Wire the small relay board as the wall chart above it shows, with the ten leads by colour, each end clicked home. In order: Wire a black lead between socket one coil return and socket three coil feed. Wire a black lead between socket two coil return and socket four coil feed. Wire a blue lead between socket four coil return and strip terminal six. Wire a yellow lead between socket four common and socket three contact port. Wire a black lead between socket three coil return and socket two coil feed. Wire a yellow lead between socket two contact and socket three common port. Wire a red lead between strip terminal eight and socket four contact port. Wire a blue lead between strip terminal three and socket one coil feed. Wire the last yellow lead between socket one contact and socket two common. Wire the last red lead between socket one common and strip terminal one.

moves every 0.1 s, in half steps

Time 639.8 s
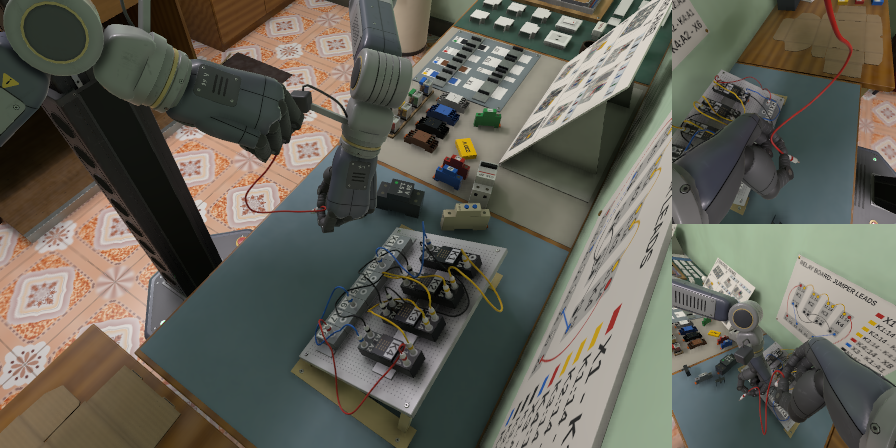C554 R481594350516595527598488483000t518539607i519550608m507545562r490543556l478542551e390579295 L492645363461589524493471595000t518462606i519450608m506455563r490458557l478458551e517596452

R529544466490510488500 L553456494482482474500
R527544465490510488500 L556462493482482474500
R527544465490508488500 L557466491482484474500e504476525
R529546466490508488500 L558468491482484474500e503476522
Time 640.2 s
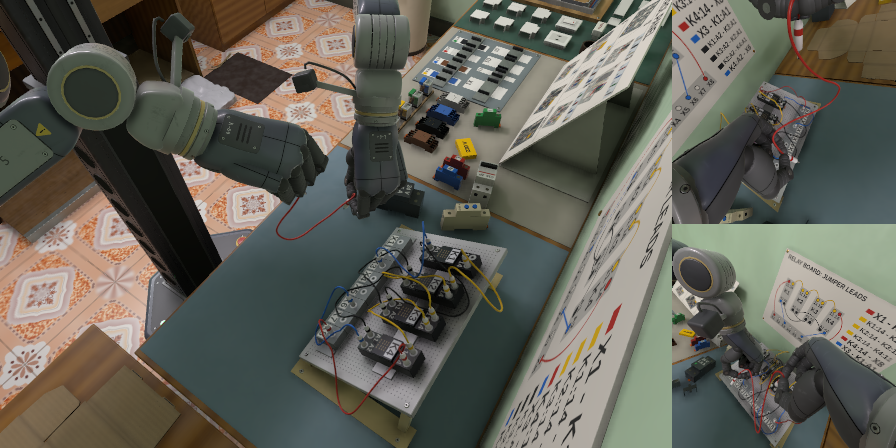C554 R488604342526595519595478478000t518539607i519550608m507545562r490543556l478542551e387585295 L505637360477597507477487596000t518462606i519450608m506455563r490457556l478458551e518590459

R529546466490510488500 L558470491484482475500
R529544466490510488500 L559470489484482475500
R527544465490510486500 L557470489482482474500
R527546465490510486500 L557472489482482474500
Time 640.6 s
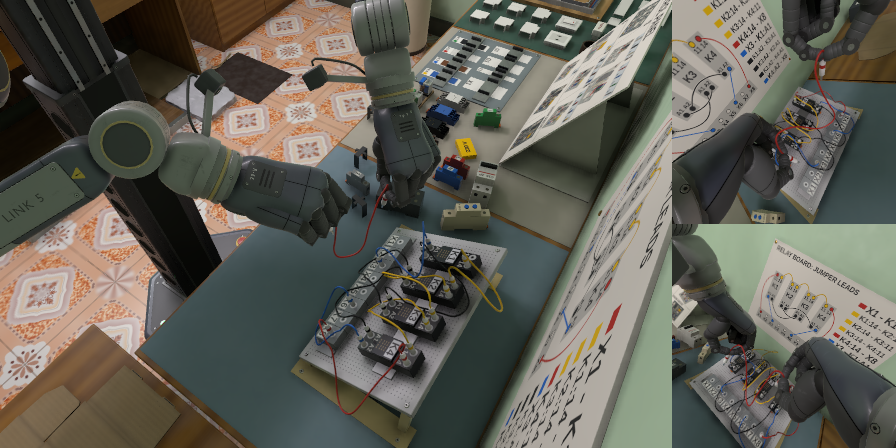C554 R495615333536593510591467473000t518539607i519550608m507545562r490543556l478542551e386594297 L519631357496600492463506593000t518462606i519450608m506455563r490457556l478458551e518587463

R529546466490508488500e500540511 L557476489482482474500e498498510
R529544466490508488500e502540511 L555488488482482474500e495506507
R529544466490510488500e503548516 L552500487482482474500e496522501
R529546466490510488500e503552520 L550514484482482474500e493542495
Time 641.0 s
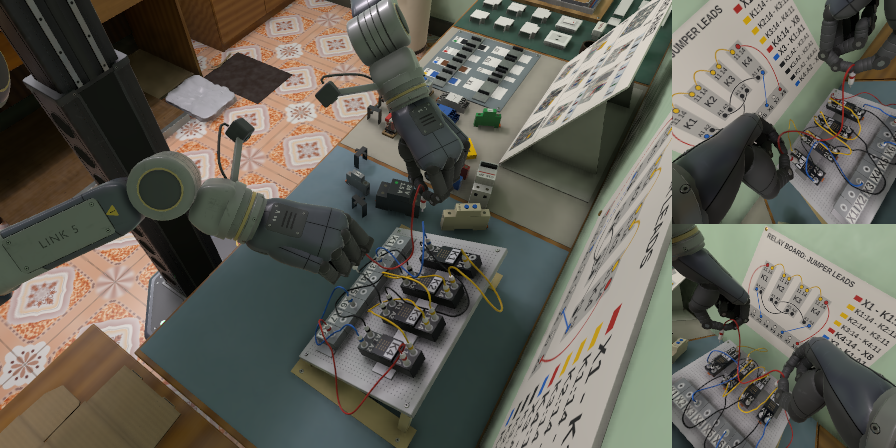C554 R502625325545590500585458470000t518539607i519550608m507545562r490543556l478542551e386604300 L532629353516597480454526585000t518462606i519450608m506455563r490457556l478458551e518589465

R530546464490510488500 L547526481482482474500e488560491
R528542463490508488500 L545538482482482474500e483572489
R527540465490508488500 L541544481482484474500
R523538472493506491500 L533542484487486478500
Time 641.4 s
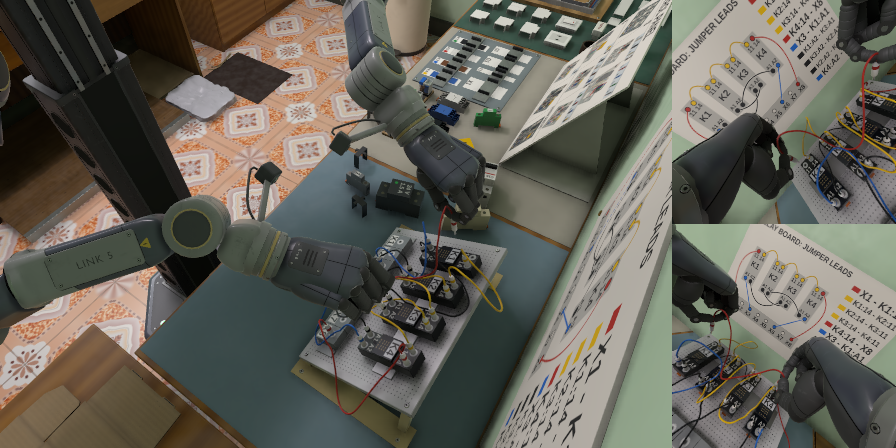C554 R509634317552585491579448468000t518539607i519550608m507545562r490543556l478542551e387614305 L543637349536589471450544574000t518462606i519450608m506455563r490457556l478458551e514603463

R518534481496504494500 L526536488491490484500
R513528488 L519532490495494490500
R508522495 L513532492
R503510497 L508518496
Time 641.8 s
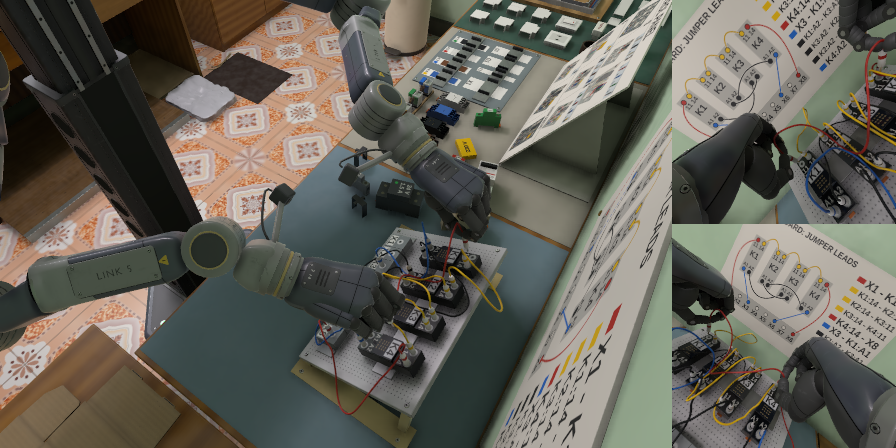C554 R512640315553584490578447468000t518539607i519550608m507545562r490543556l478542551e388620308 L547645347542586470450549571000t518462606i519450608m506455563r490457556l478458551e510613460

L500504500498500499500
R497498501 L497498501
hold
L499498502
hold
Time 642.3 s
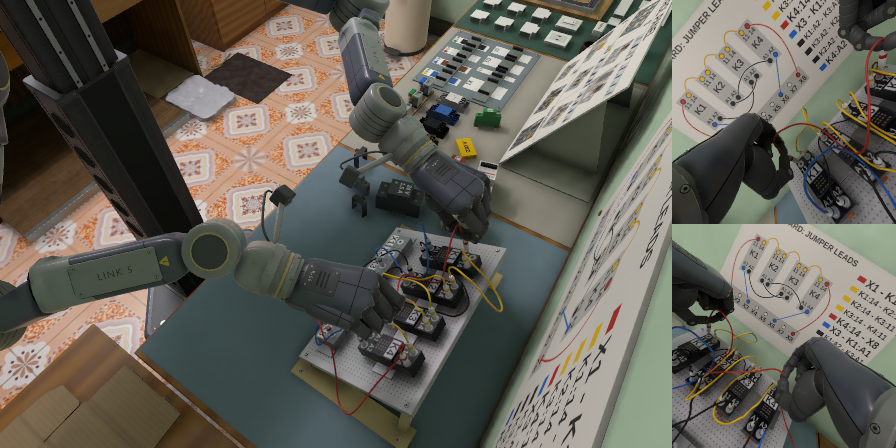C554 R512640314553584489578447468000t518539607i519550608m507545562r490543556l478542551e388620309 L547645346542585470450550571000t518462606i519450608m506455563r490457556l478458551e510614460

L502500501
L504502499
L504504499
L504506499
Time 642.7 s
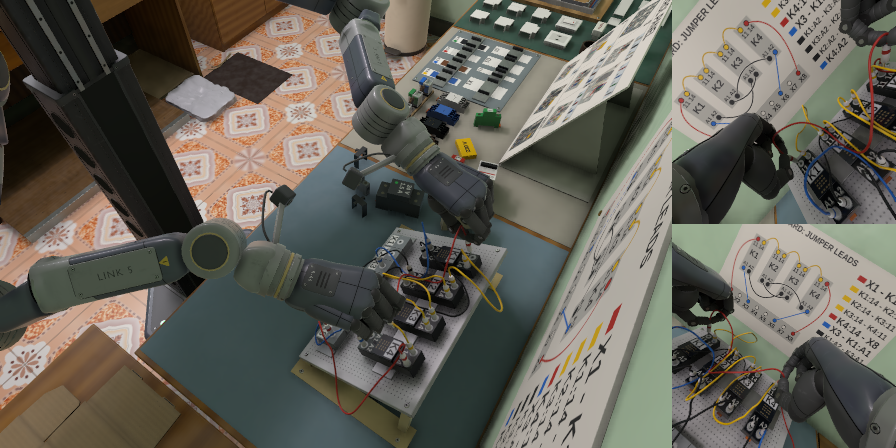C554 R512640314553584489578447468000t518539607i519550608m507545562r490543556l478542551e388620309 L548646346542585470450550571000t518462606i519450608m506455563r490457556l478458551e510614460

L503504499
L500502500e504492495
Le505492498
hold
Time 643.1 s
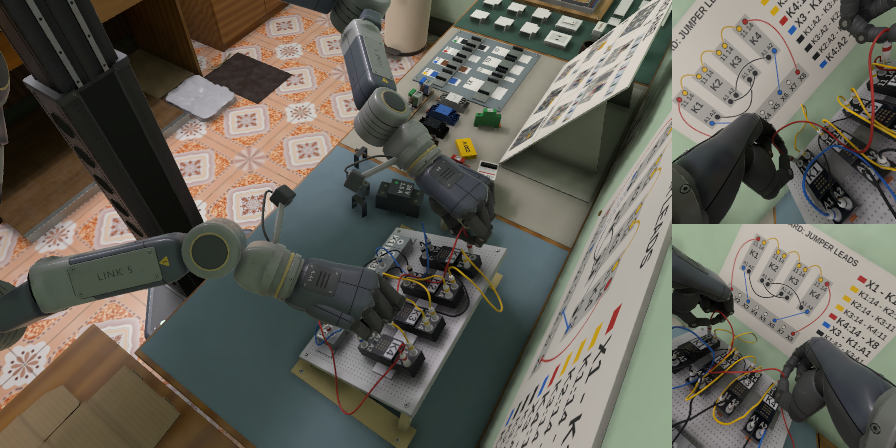C554 R512640314553584489578447468000t518539607i519550608m507545562r490543556l478542551e388620309 L549646346542585470450550571000t518462606i519450608m506455563r490457556l478458551e510613459

hold
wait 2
L499500502
L500502500
L500504500
